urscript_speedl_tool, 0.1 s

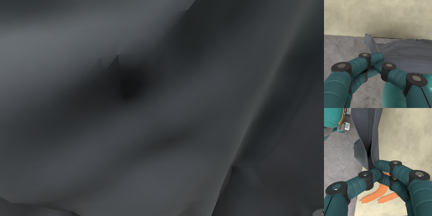R 77 -198 83, -2 98 20, -33 -20 92, 0, tips 0 -2 141, 12 5 144, -12 5 144. L -252 -200 58, -2 98 18, 100 0 7, 0, tips 0 1 142, 12 1 143, -12 -5 146. Base. Head -4 27. Camera 269, 0 45 89, 100 0 0

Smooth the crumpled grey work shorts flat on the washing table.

speedl(in_tool([0.004, -0.021, 0.114, 0.06, 0.01, 0.00]), a=5) # right
rq_move(255) # right
set_thumb([0.000, 0.000, 0.000]) # right
set_index([0.000, 0.000, 0.000]) # right
set_middle([0.000, 0.000, 0.000]) # right
speedl(in_tool([-0.019, 0.002, 0.110, 0.01, -0.07, 0.00]), a=5) # left
rq_move(255) # left
set_thumb([0.000, 0.000, 0.000]) # left
set_index([0.000, 0.000, 0.000]) # left
set_middle([0.000, 0.000, 0.000]) # left
set_base([0.000, 0.000, 0.00])
set_head([0.00, 0.00])
